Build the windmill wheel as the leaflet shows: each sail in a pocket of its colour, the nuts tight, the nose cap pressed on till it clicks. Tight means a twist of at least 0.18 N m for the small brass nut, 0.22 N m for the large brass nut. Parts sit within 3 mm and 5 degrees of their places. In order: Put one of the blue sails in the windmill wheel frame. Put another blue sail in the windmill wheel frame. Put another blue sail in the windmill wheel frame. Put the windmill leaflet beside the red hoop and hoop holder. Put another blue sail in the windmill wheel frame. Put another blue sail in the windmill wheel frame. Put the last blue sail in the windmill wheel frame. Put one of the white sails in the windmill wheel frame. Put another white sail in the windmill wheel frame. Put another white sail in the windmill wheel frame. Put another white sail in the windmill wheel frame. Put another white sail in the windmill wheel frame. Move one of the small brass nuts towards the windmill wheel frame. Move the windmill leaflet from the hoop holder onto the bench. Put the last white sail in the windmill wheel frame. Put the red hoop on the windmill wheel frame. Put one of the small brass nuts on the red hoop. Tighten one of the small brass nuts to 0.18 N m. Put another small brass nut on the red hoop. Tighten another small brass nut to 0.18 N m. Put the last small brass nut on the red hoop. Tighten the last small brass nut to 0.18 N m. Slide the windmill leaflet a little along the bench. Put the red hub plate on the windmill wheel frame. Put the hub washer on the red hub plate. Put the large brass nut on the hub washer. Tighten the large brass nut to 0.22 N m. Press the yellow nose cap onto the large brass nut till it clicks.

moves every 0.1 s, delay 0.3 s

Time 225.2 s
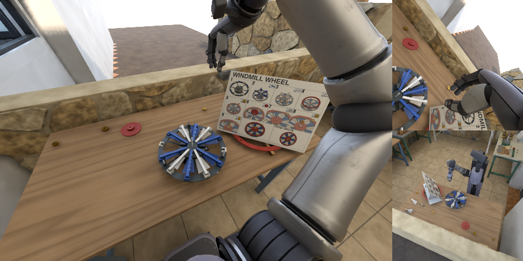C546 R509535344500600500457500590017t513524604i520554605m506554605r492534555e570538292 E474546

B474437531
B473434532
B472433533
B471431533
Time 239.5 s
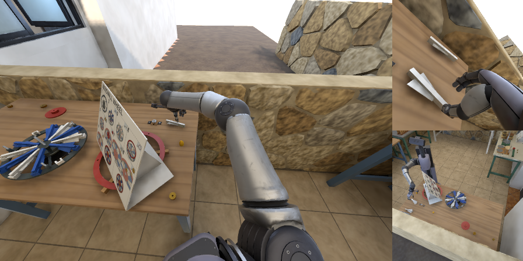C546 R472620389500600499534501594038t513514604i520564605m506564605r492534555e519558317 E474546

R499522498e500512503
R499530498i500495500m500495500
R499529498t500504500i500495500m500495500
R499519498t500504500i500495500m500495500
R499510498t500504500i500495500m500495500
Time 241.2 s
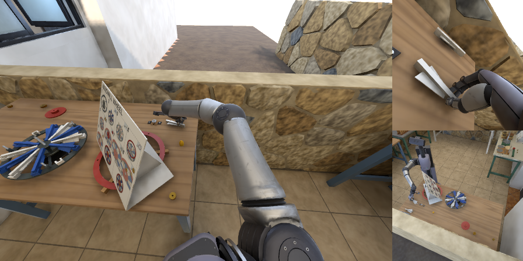C546 R472630388500600500534500594006t513529605i520548605m505547605r492534555e518563318 E474546

R500460498t501514495r500500498
R501447497500499500500m499493497r500500498e509477495
R501438496e510475493
R502432496500498500500r500500498e510474492
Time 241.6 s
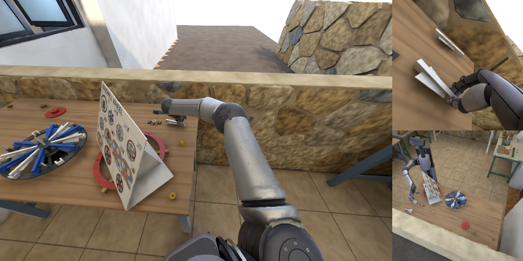C546 R472626388500600500534500594005t513529604i521547605m506547605r492534551e519559317 E474546

R503429494500498500500e509473490
R504428493500497500500
R506428491500496500500t502514495r500501499
R507429489500495500500
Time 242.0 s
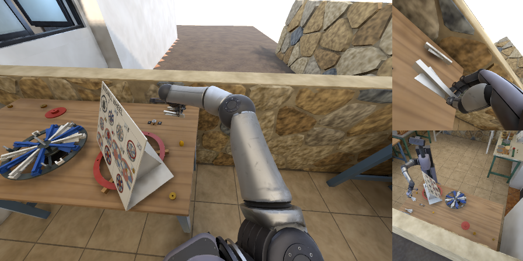C546 R472609388500600500533500594005t512529604i521547605m506547605r492534550e522553316 E474546

R509429486500494500500
R511429484500493500500e512477487
R514431482500492500500r500501499
R516433479500490500500
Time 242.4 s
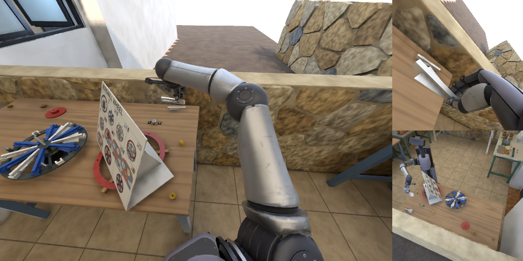C546 R475583385500600500528500596005t512529604i521547605m506547605r492535548e525542311 E474546

R519435476500488500500
R522437471500486500500
R526442466500484500500
R530447461500481500500e539488482
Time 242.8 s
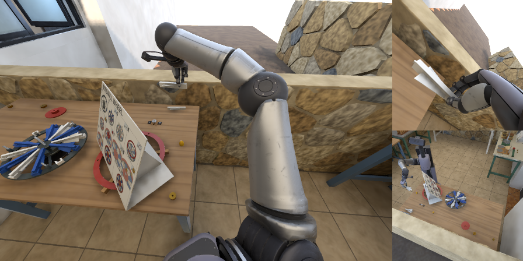C546 R479561380500600500519500598005t512529604i521547605m506547605r492536547e531534306 E474546

R534454458500479499500e545494483
R536462455500477500500
R537471453500476500500
R538479451500476500500
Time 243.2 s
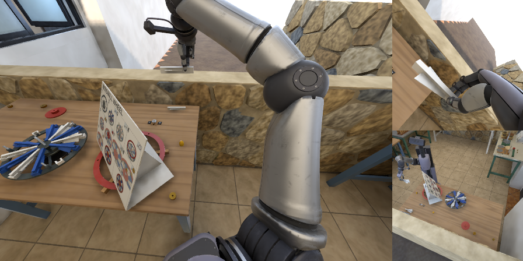C546 R487544371499600500503500600005t512529604i521547605m506547605r492536547e539530301 E474546

R537486453499477499500
R534491457499479499500
R526495467499483499500
R515498480
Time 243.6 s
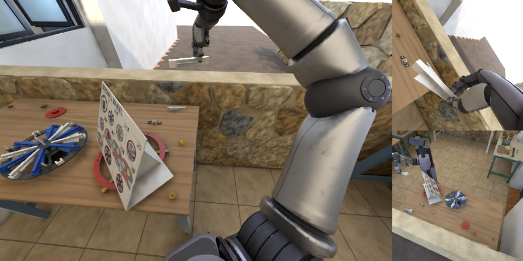C546 R501533354499600501474499596005t512529604i521547605m506547605r492536547e560532294 E474546

hold
R500499497
hold
hold
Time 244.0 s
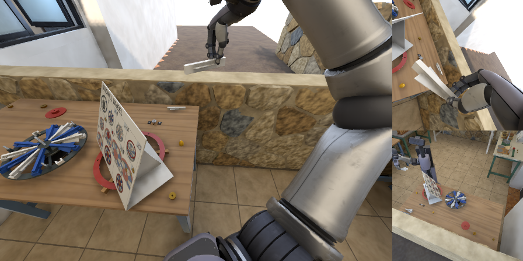C546 R509531344500600500457500590005t512529604i521547605m506547605r492536547e567535291 E474546

hold
hold
R498500500
R498501500
hold
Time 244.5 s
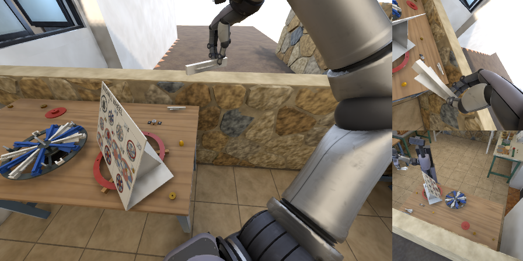C546 R509531344500600500457500590005t512529604i521547605m506547605r492536547e567535291 E474546

hold
hold
hold
B500504501
B498516504
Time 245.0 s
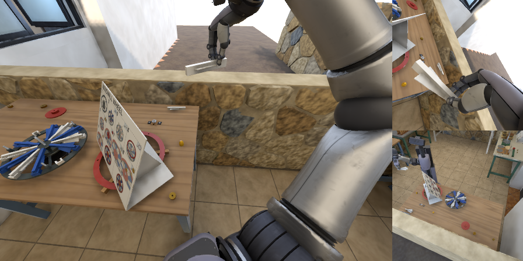C546 R509531344500600500457500590005t512529604i521547605m506547605r492536547e567535291 E474546

B497532509
Rt503514495 B495546513
B494554515
B494556515
B495551514
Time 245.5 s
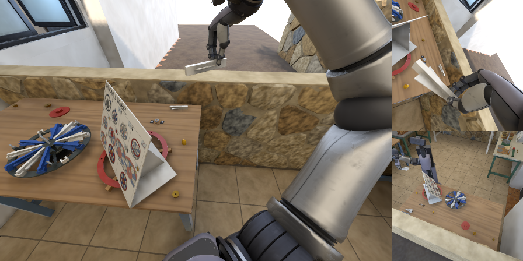C546 R508532344500600500457500590005t512529604i521547605m506547605r492536547e563535289 E474546

R503500501500500501500 B496539511
B497523507
B500510503
B506507503
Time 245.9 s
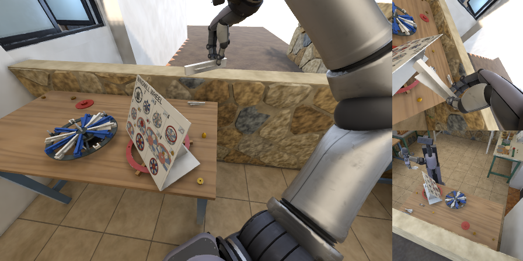C546 R509531344500600500457500590005t513529604i521547605m506547605r492536547e567535291 E474546

B515513506
B523522511
B530530514
B536537517
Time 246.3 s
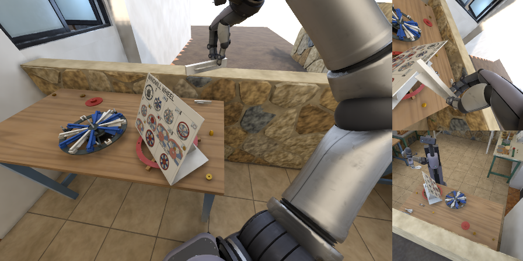C546 R509531344499600500457500590005t513529604i521547605m506547605r492536547e567535292 E474546

B541543520
B544547522
B547550524
B548551524
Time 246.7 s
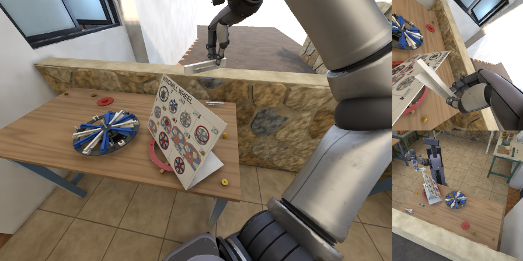C546 R509531344500600500456500590005t513529604i521547605m506547605r492536547e563535293 E474546

B548551524
B546548523
B543545521
B539540519
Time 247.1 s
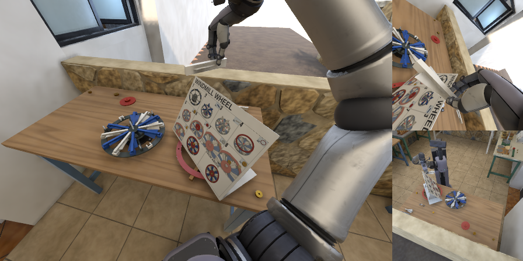C546 R509531344500600500456500590005t513529604i521547605m506547605r492536547e564535293 E474546

B533535517
B527528514
B519520509
B511512505
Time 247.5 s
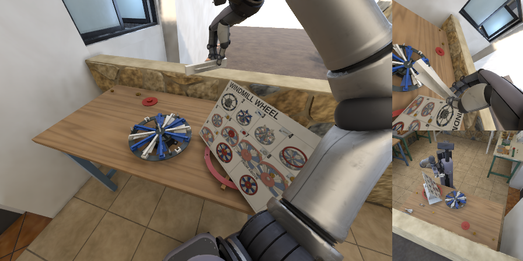C546 R509532344500600500456500590005t513529604i521547605m506547605r492536547e568535291 E474546

hold
hold
hold
hold
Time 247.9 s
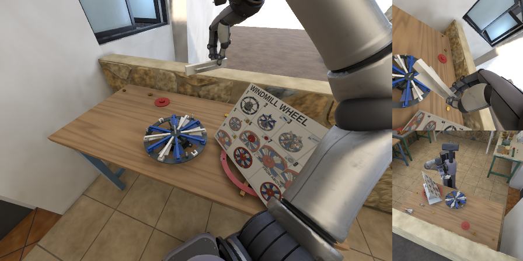C546 R509532344500600500457500590005t513529604i521547605m506547605r492536547e569535291 E474546

hold
hold
hold
hold
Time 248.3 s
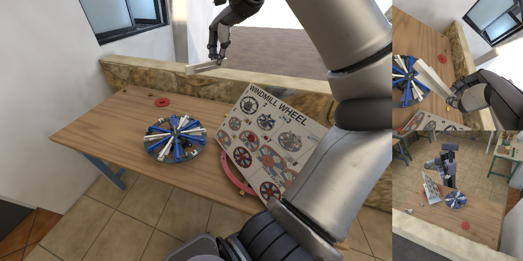C546 R509531344499600500457500590005t513529604i521547605m506547605r492536547e567535291 E474546

R491500503500506500500
R483500508500512500500
R474501512499519500500
R470502515499522499500
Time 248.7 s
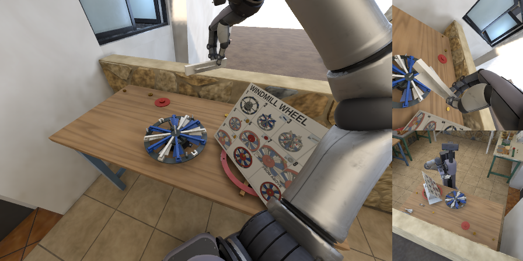C546 R509531344500600500456500590005t513529604i521547605m506547605r492536547e568535291 E474546

R469503516499524500500
R469505516500525500500
R468507516500525500500
R468510516500525500500
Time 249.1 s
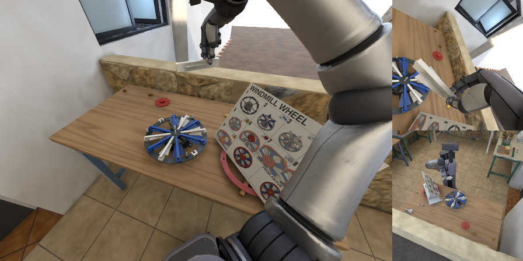C546 R501532348500600499476501597005t513529604i521547605m506547605r492536547e558529292 E474546

R468513516500524500500e458493510
R468516516500524500500
R468519516500524500500
R468522516500525500500
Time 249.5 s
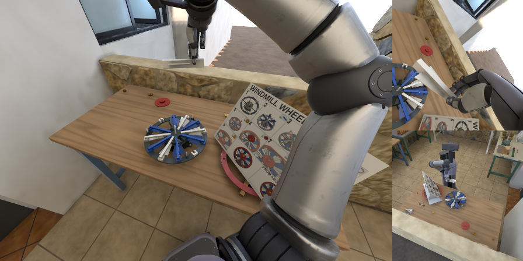C546 R491535354499600498504502600005t513529604i521547605m506547605r492536547e545525294 E474546

R468528516500525500500
R468535516500525500500
R469545516499524500500
R470552515499523500500
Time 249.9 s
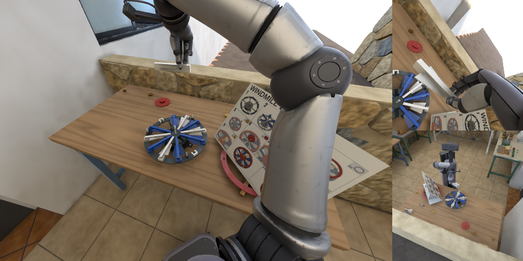C546 R482540358499600498528503596005t513529604i521547605m506547605r492536547e534524296 E474546

R472559513500521501500e465526516
R476563511500518501500e472528517
R480566509500515501500e479528517
R484568507500513500500e483527515
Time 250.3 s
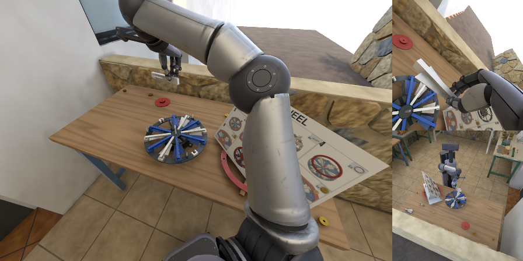C546 R471556365498600497556504582005t513529604i521547605m506547605r492536547e515531301 E474546

R487569505500510500500e487526515
R490570504500508500500e491527514
R493568503500505500500e494526513
R496566501500504500500e496525512
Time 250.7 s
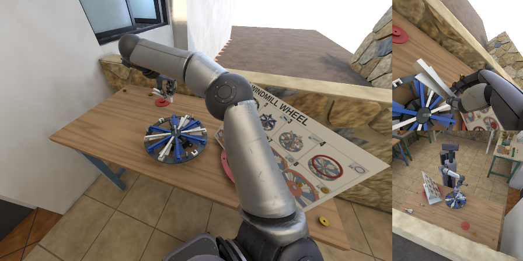C546 R464578368497600497570504571005t513529604i521547605m506547605r492536547e509540306 E474546

R497558500
R498548499
R499531499t501514495i497492497
hold
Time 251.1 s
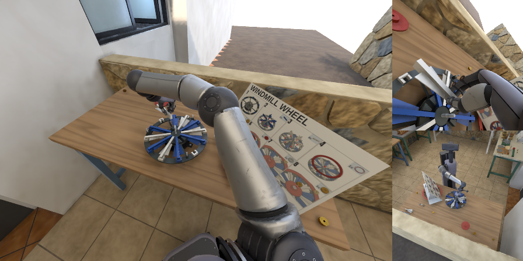C546 R462601369497600497575504567005t513529604i521547605m506547605r492536547e507549310 E474546

hold
hold
hold
hold
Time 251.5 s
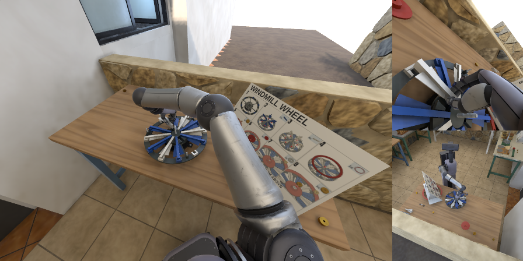C546 R462611369497600497575504566005t513529604i519547605m506547605r492536547e507552311 E474546

hold
hold
R500498498
hold
hold
R500499499
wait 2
R500503498504500500500
R499507498507500500500
R499509498
R499509498504500500500
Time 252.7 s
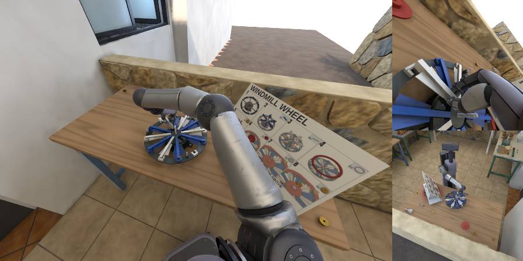C546 R462611369497600497575504566005t513529604i519547605m506547605r492536547e507551311 E474546

R499509499
R500509499
R500509499
R500508499
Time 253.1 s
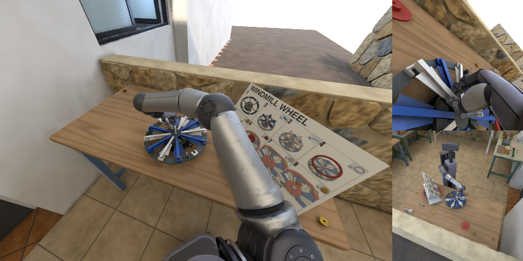C546 R462614369497600503575500566005t513529604i519547605m506547605r492536547e507551311 E474546

R500506499t501514495i499493497
hold
hold
hold
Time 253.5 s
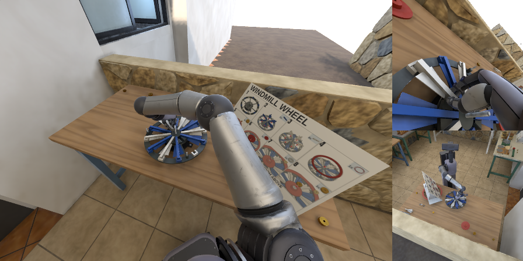C546 R462618369497600503575500566005t512529604i519547605m506547605r492536547e507552312 E474546

Rt500507498i500496499m500497499
R500501499t499500500i500500501m500499500
Rt500499500i500502500m500502500
Rt500498500i500503500m500503500
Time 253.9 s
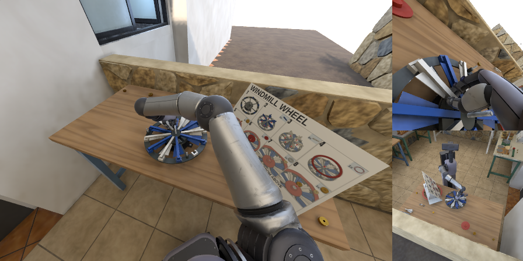C546 R462618369497600503575500566005t512529604i519547605m506547605r492536547e507553312 E474546

Rt500497500i500504500m500505500
Rt500497500i500504500
Rm500506501
R500499499t500500499m500506501
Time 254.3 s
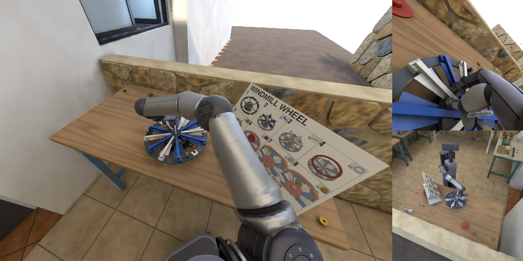C546 R462618369497600504575500566009t512527605i519549605m506547605r492536547e506553312 E474546

R501492499m500507502
R501482500m500507502e504495499
R501472500m500506502e505491498
R500467499i500501500m500502501r500499502
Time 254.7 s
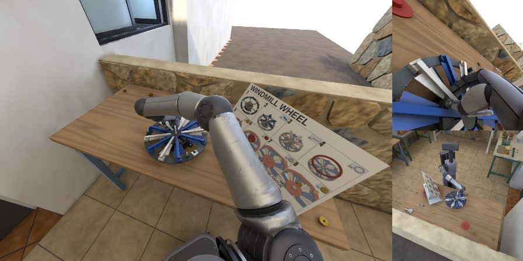C546 R462618369497600503575500566014t512524604i519553605m506550604r492536547e507552312 E474546

R499474498t500500501m500499500r500499504
R500485498m500498499r500498505
Rr500499505
Rt501500500r500499504
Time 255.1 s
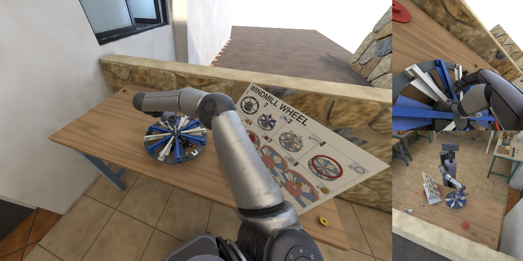C546 R462611369497600503575500566017t512525604i519553605m506556606r492536547e508550311 E474546

Rr500500503
hold
B501501500
B505503500
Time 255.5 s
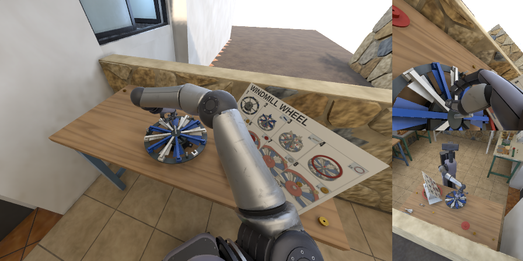C546 R462608369497600503575500566016t512525605i519554605m506554605r492534554e508549311 E474546

B511507500
R498500500 B518511500
B524515500
B530518500
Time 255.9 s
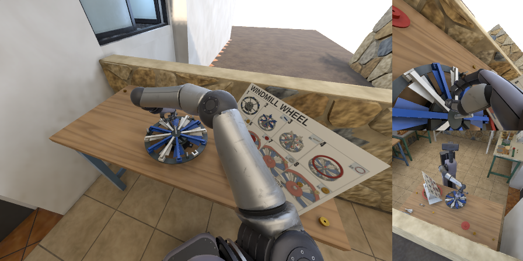C546 R462607369497600504575500566016t513525605i519554605m506554605r492534555e507549311 E474546

B535521500
B540524500
B545527500
B549530500
